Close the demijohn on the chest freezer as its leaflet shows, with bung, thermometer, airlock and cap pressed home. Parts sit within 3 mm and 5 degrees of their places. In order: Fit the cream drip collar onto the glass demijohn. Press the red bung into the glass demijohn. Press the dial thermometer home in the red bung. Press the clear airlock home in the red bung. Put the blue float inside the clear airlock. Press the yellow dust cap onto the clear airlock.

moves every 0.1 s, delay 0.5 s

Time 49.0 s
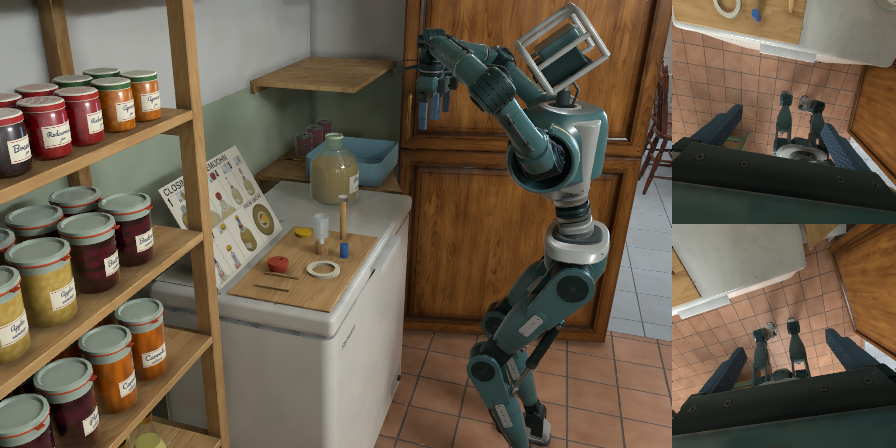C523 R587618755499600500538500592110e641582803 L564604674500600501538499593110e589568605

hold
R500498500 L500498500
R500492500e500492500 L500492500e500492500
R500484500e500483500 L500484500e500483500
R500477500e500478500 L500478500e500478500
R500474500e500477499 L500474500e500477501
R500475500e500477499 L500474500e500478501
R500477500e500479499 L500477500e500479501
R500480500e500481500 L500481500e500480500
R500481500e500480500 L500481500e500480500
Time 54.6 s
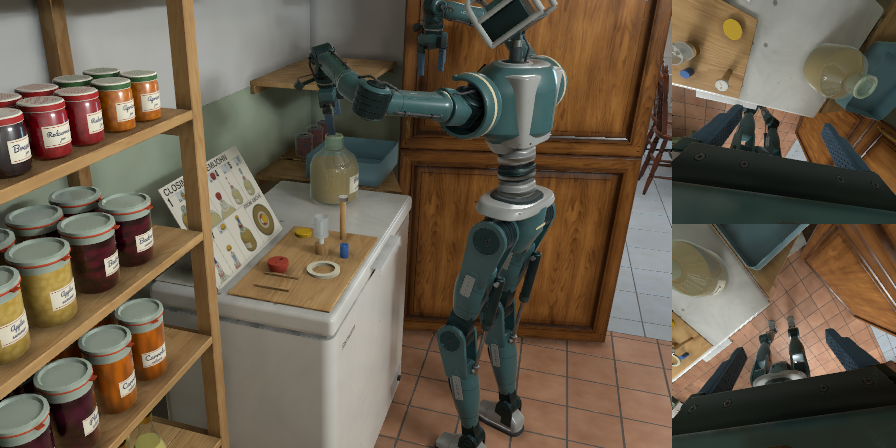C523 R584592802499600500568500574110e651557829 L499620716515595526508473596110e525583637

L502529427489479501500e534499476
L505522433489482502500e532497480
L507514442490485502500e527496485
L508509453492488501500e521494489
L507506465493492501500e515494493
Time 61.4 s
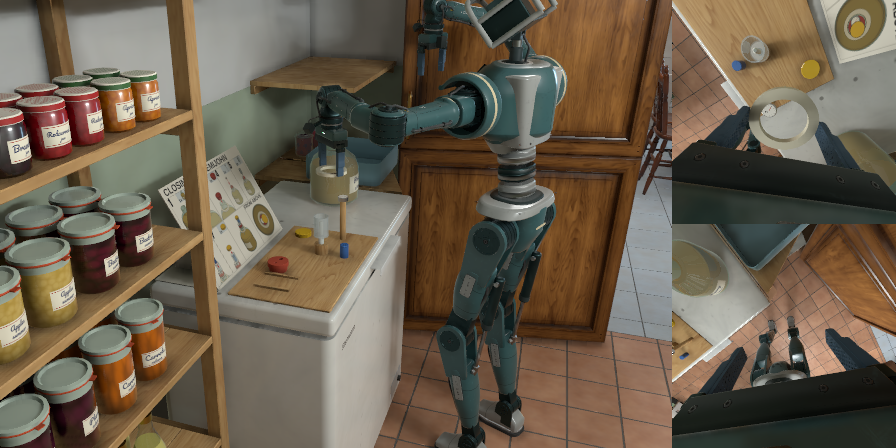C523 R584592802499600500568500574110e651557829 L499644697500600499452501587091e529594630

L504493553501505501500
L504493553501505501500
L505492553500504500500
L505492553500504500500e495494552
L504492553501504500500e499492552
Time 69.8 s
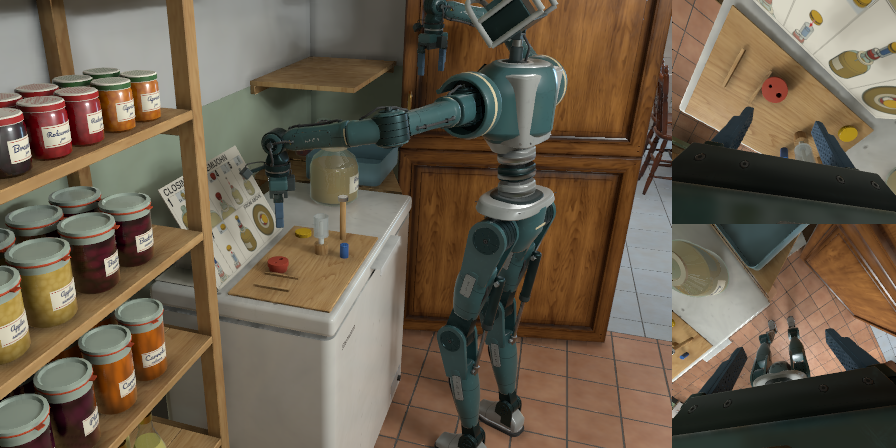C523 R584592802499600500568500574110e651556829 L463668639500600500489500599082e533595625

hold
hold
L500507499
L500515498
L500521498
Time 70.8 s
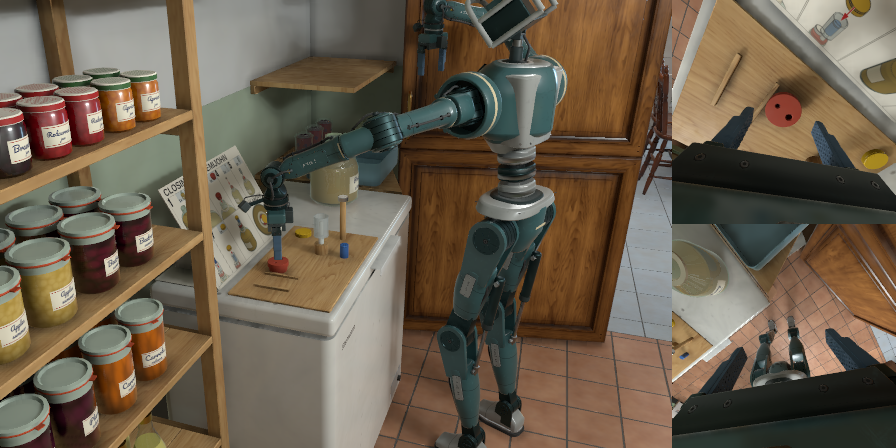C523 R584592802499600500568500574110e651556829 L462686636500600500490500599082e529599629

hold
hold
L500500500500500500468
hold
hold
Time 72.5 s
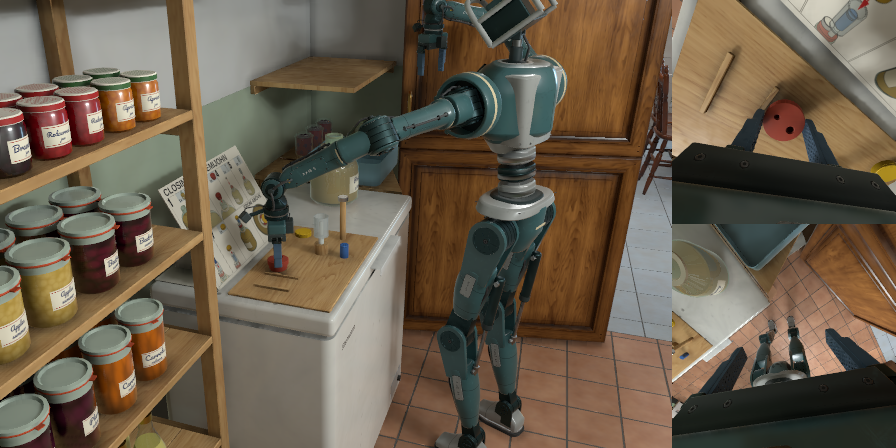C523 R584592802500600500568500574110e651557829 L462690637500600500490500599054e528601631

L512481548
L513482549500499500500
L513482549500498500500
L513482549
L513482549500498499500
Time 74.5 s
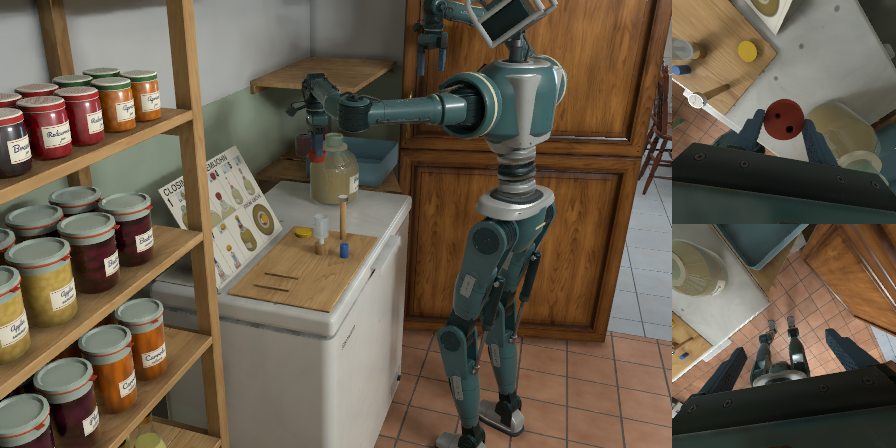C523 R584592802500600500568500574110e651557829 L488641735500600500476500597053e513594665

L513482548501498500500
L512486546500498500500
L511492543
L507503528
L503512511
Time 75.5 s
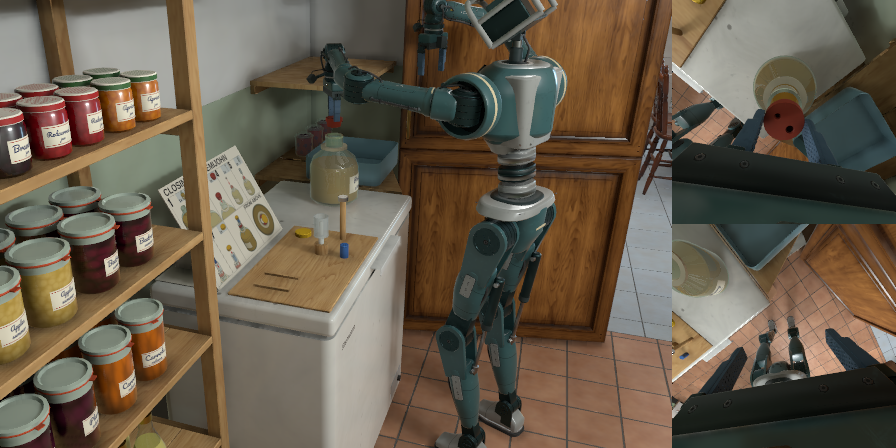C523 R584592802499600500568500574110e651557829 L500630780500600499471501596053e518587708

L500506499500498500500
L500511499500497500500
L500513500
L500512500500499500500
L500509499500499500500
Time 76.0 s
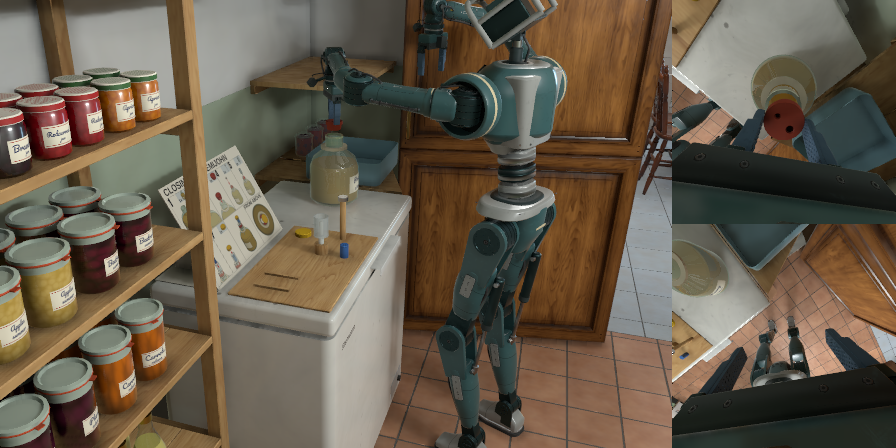C523 R584592802499600500568500574110e651557829 L500631780500600500471500596053e518588708

L500507499
L500504500500500500504
hold
hold
L500500500
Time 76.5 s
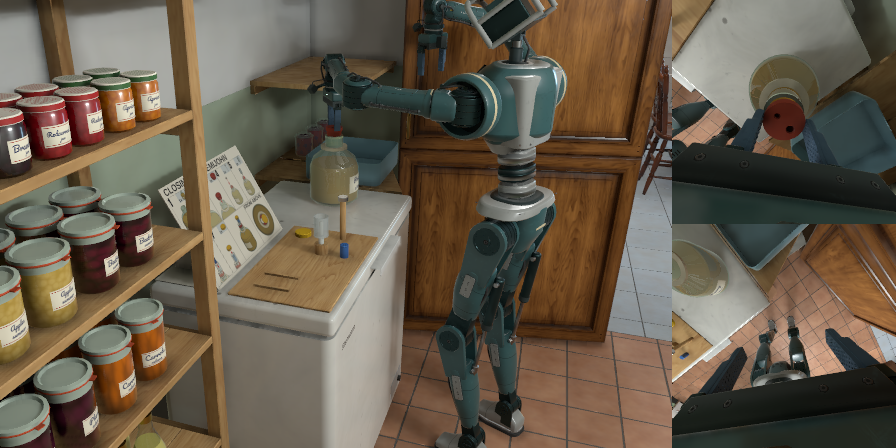C523 R584592802499600500568500574110e651557829 L500637779500600500468500595055e517591707

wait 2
L500503500500500500490
L500506500
L500508500
L500508500
L500509500
L500512500
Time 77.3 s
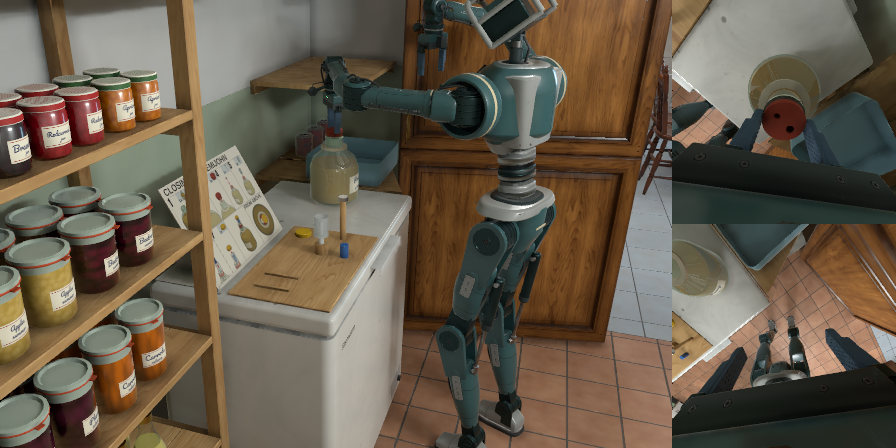C523 R584592802499600500568500574110e651557829 L500638779500600500468500595057e517592707

L500515500
L500518499
hold
hold
hold
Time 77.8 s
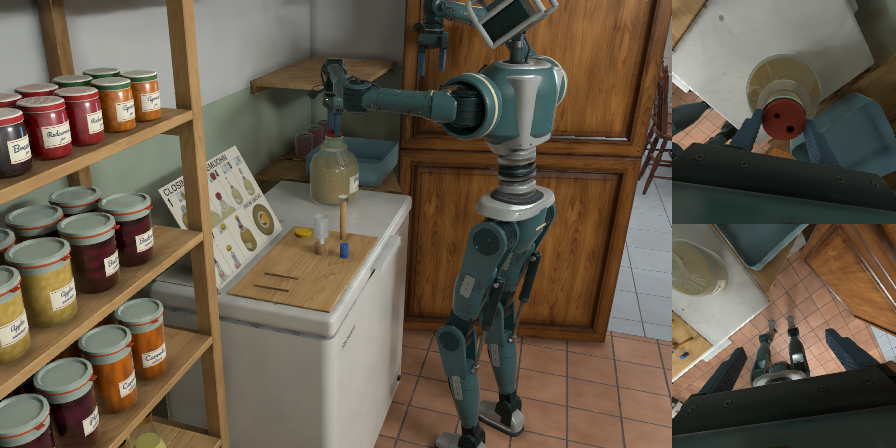C523 R585592802499600500568500574110e651557829 L500640779499600500467500595057e517593707

L499510500
L499506500
L499502500e500497501
L499498500e501495499
L499497500
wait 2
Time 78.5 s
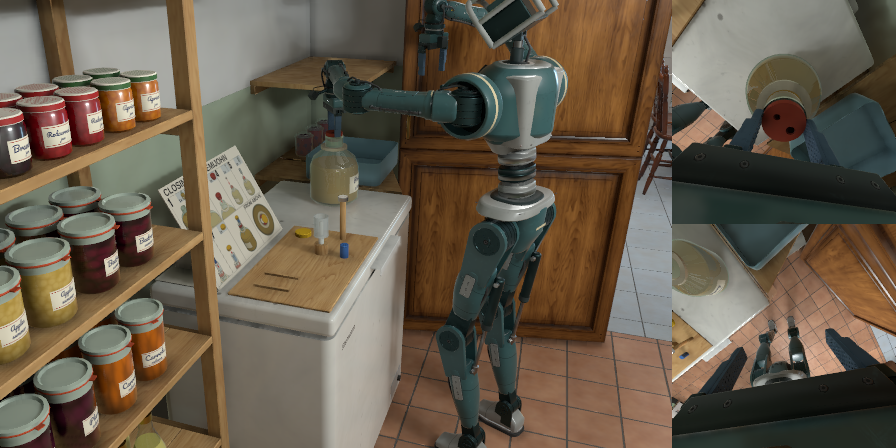C523 R585592802499600500568500574110e651557829 L500641779499600500467499594057e517594707

hold
L499497500499501500515
hold
hold
hold
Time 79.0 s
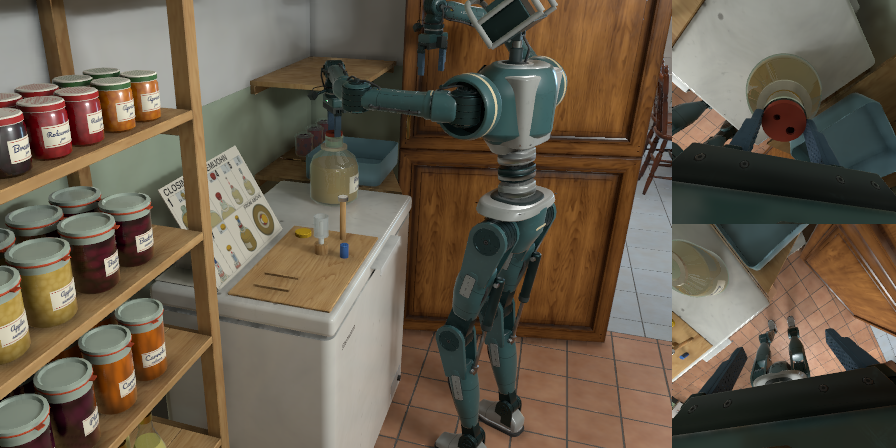C523 R584592802499600500568500574110e651557829 L500641779500600500467500594057e517593707

hold
hold
L500491499500500500482
L500482498
L501476490
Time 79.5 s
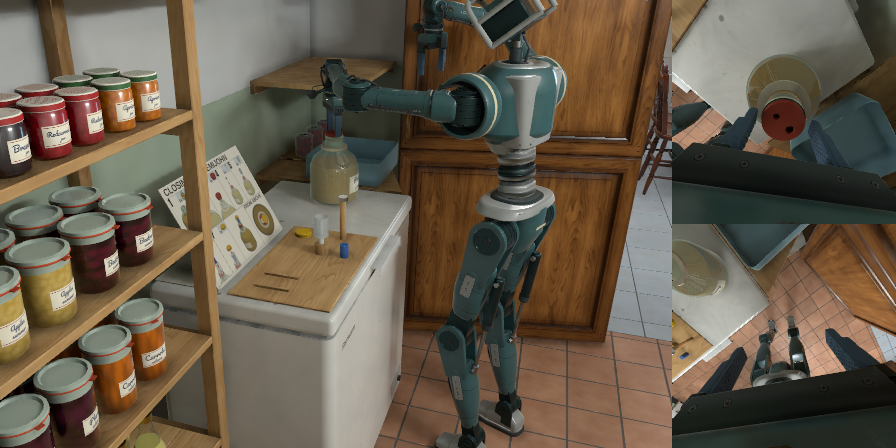C523 R584592802499600500568500574110e651557829 L500640780500600500468500595072e517592707

L502477479
L502487464500501500500
L503501452
L504507448e491503445
L504508448500501499500e495504446
L505507448e499506448
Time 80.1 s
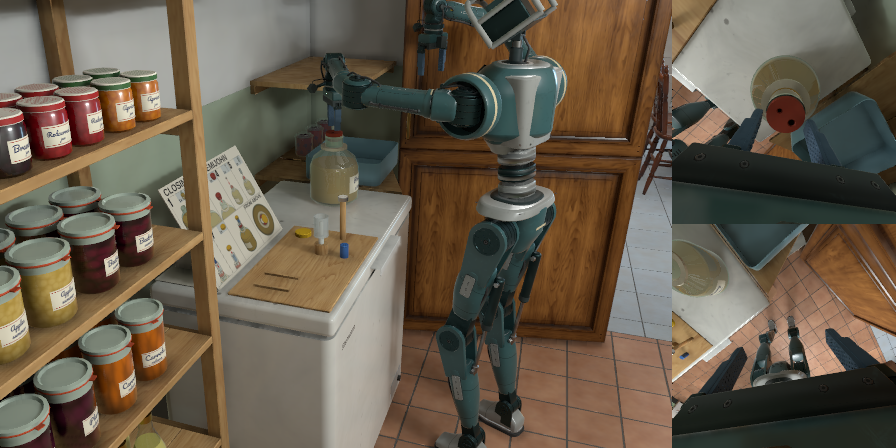C523 R584592802499600500568500574110e651557829 L500634778500600500468500595054e517590706

L505508447499501499500e503505449
L504508447499501500500
L504508448
L504507448500501499500
L504507448
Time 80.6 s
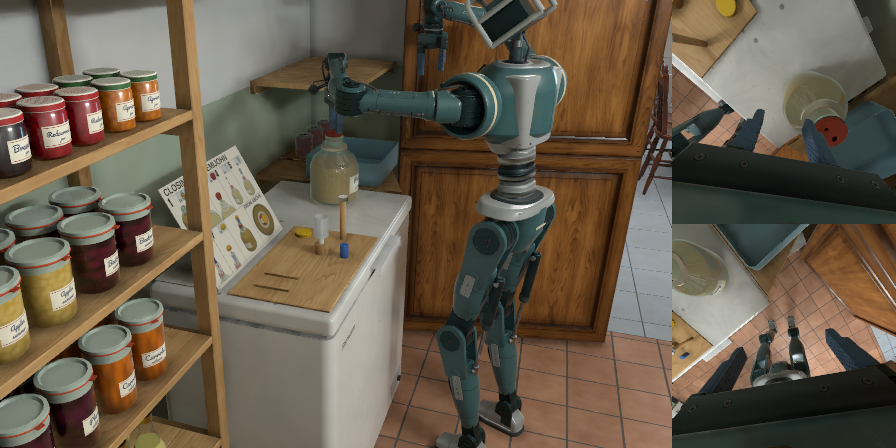C523 R584592802499600500568500574110e651556829 L502633751500600500469499595054e512591674

L504507448499501499500
L504507448499501500500
L504509449500501500500
L504512451500501500500
L503522460
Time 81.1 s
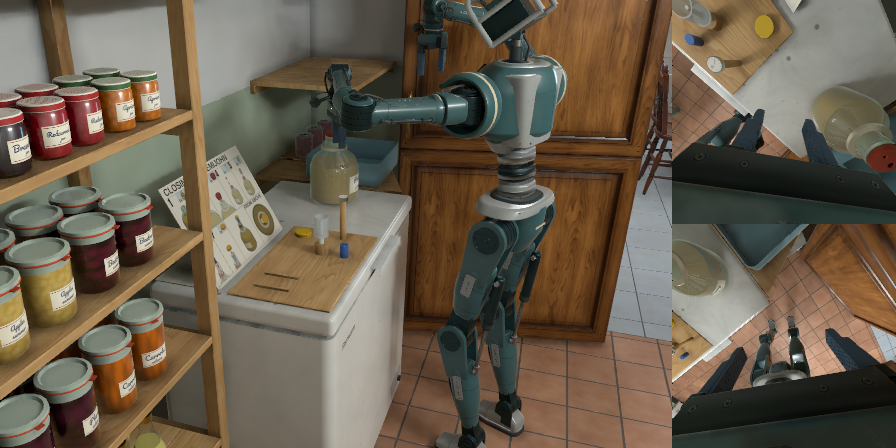C523 R584592802499600500568500574110e651556829 L504637722500600501471499596054e519593646

L502531472499501499500
L501529486
L500521495
L500511499
hold
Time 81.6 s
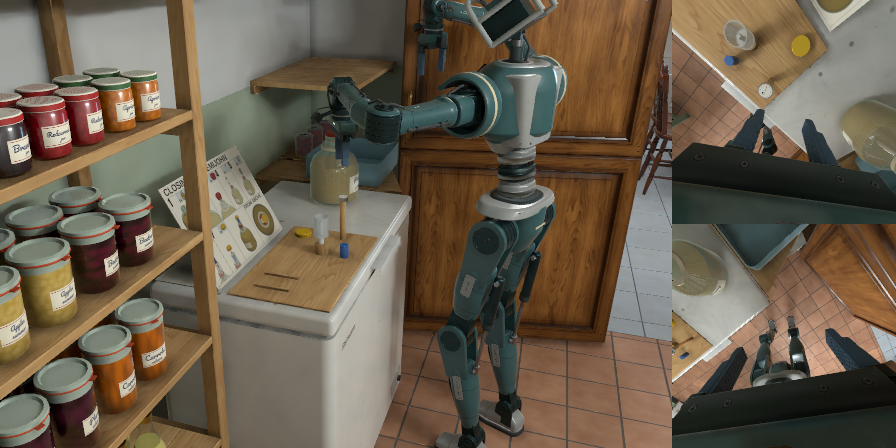C523 R584592802499600500568500574110e651556829 L506642694499600500473499596054e535593623

hold
L500508501
L500516501
L500521500
L500522500
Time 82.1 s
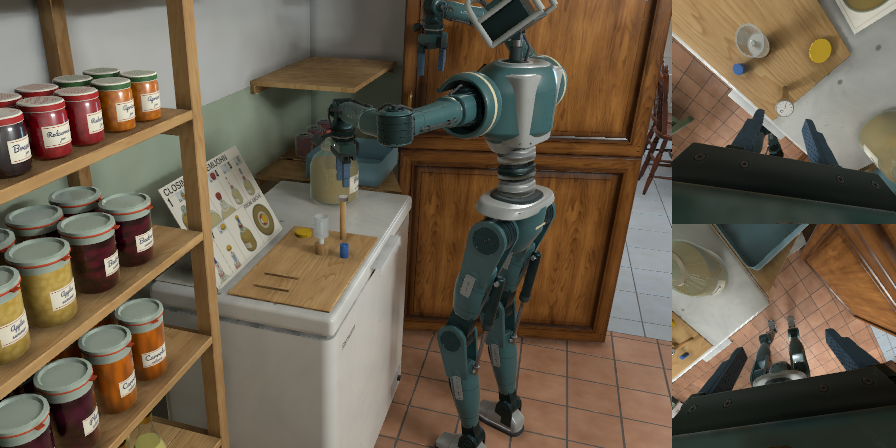C523 R584592802499600500568500574110e651556829 L507654689500600499474501596054e537593621

L500519500
L499514500
L500508500
hold
hold
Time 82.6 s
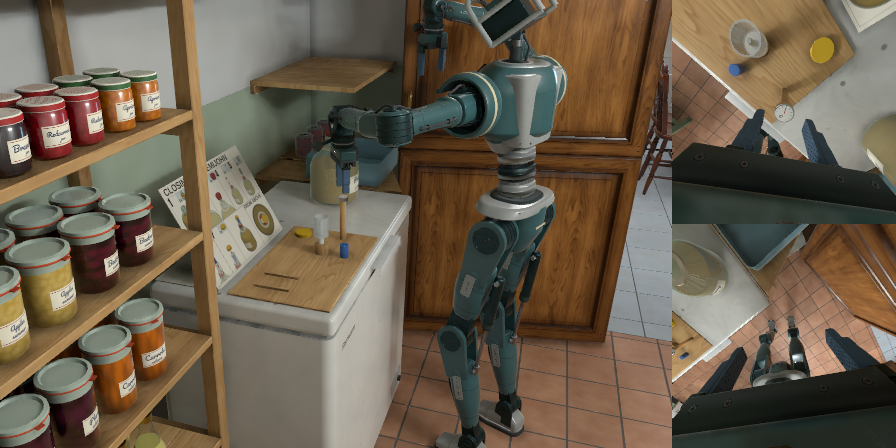C523 R584592802499600500568500574110e651556829 L506659689500600499473501596054e536594622

L500500500500500500466
hold
hold
hold
hold
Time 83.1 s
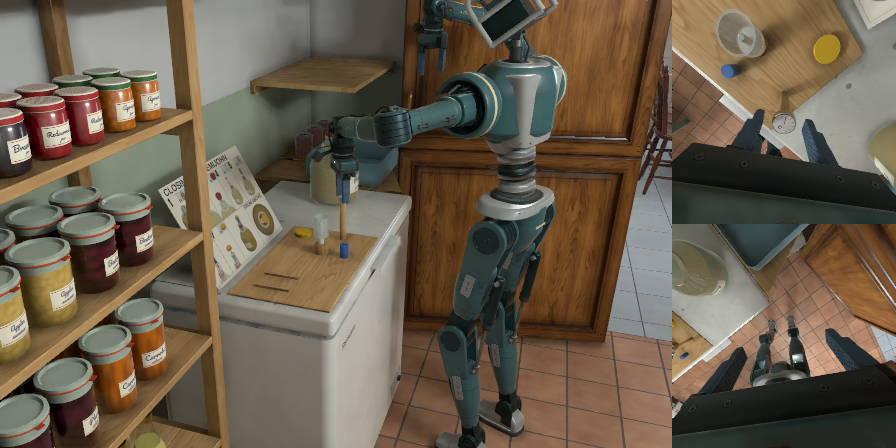C523 R584592802499600500568500574110e651556829 L507666689500600499474501596054e536594623

hold
hold
hold
L500491500
L500480500
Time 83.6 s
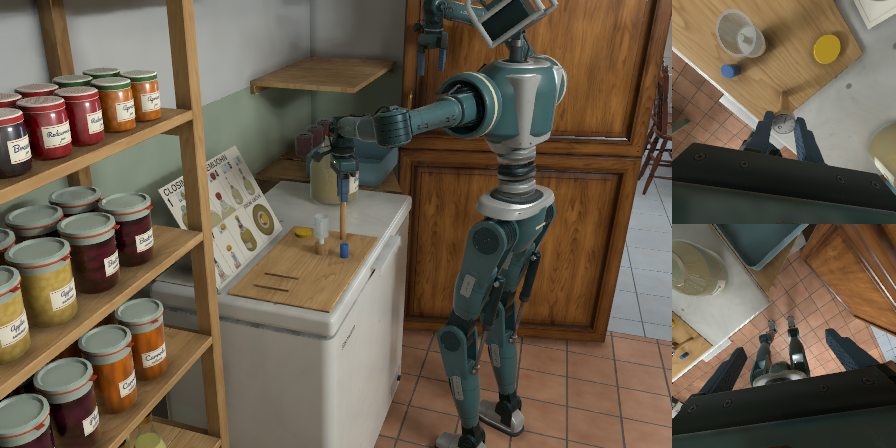C523 R584592802499600500568500574110e651556829 L506666689500600499473501596030e536594623

L500468500
L500460500
L500457500
L500457500500501500500
L500456500
L500455501
L499453504
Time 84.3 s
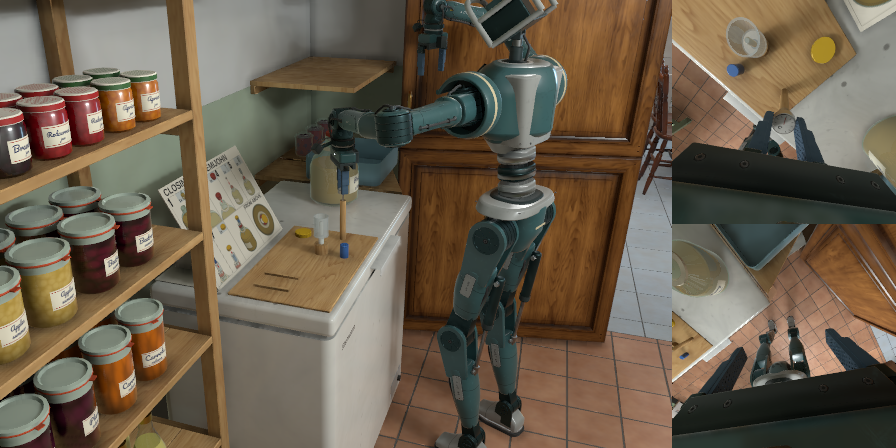C523 R584592802499600500568500574110e651556829 L506658689500600499473501596030e537593622

L498453509
L497463524
Re501500500 L496475540e470493538
L495484549
L494488552500499501500
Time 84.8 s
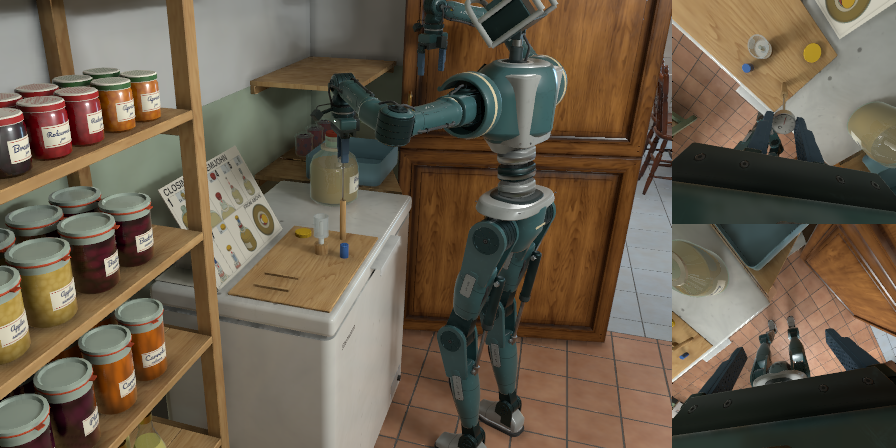C523 R584592802499600500568500574110e651556829 L507631689500600500474500597030e535592623

L495491552
L495490552e483484545
L494490552e489473544
L494489552e493472545
L495489552e496477546
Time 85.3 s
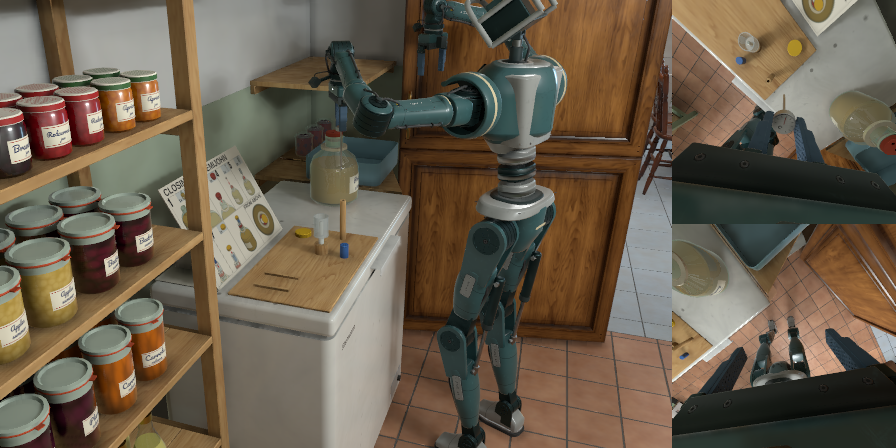C523 R584592802499600500568500574110e651556829 L504615708500600499474501597030e520589644

L495490552e499479548
L494490552e503480549
L494490552e506484551
L494490550e509489552
L494492546e512492549
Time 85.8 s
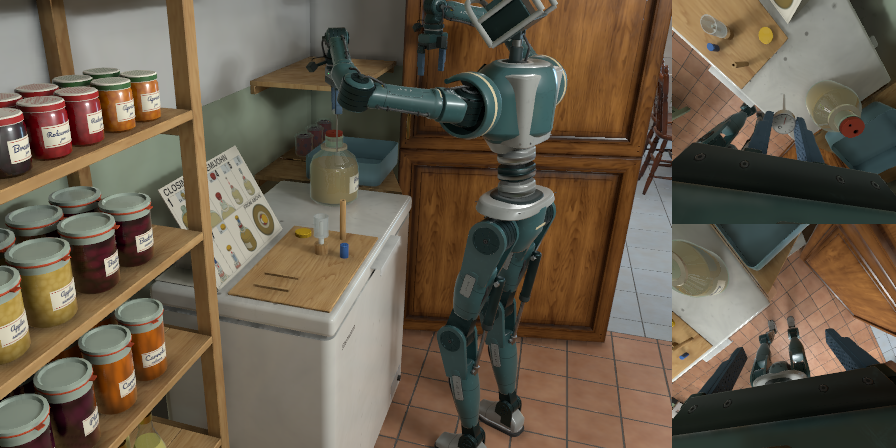C523 R584592802499600500568500574110e651556829 L502609736500600499473501596030e514577670

L496497534
L497502520
L497503509
hold
hold
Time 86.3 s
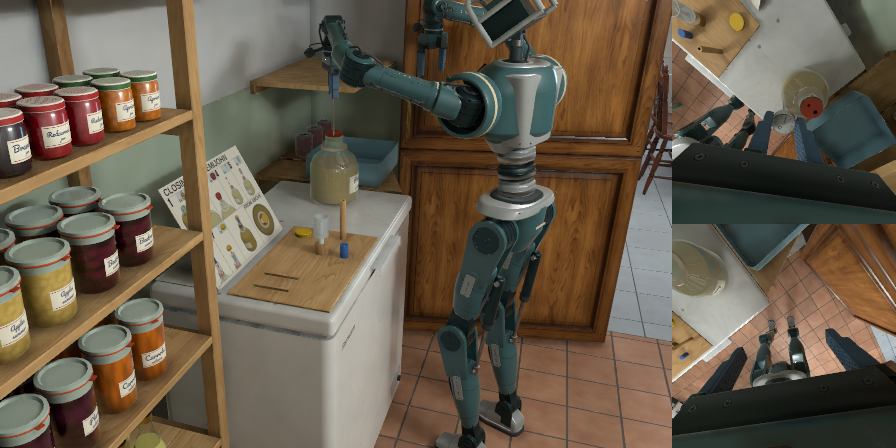C523 R584592802500600500568500574110e651556829 L499603764500600499473501596030e518569698

hold
L502501505
L503501511
L503503512
L502505508
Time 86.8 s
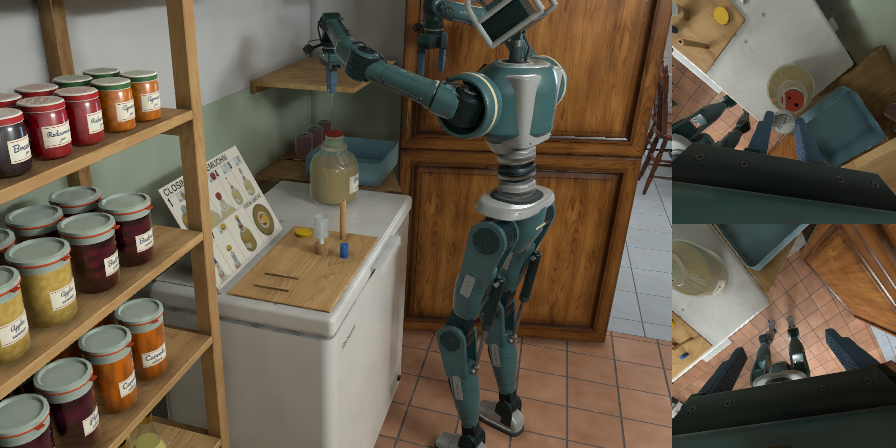C523 R584592802499600500568500574110e651556829 L497603772500600500473500596030e520569703

L501507504
L500508501
L500508500
L500507500
L500504500
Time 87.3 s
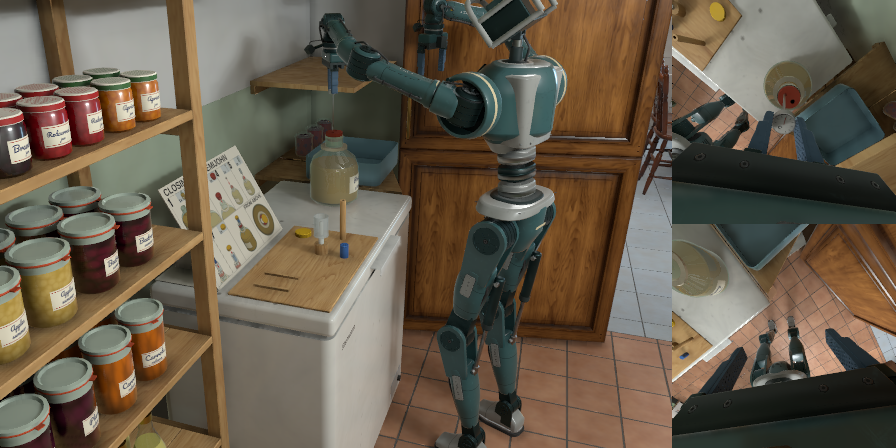C523 R584592802499600500568500574110e651556829 L499605776500600500473500596030e521570708

hold
hold
L500508500
L500517500
L500524500
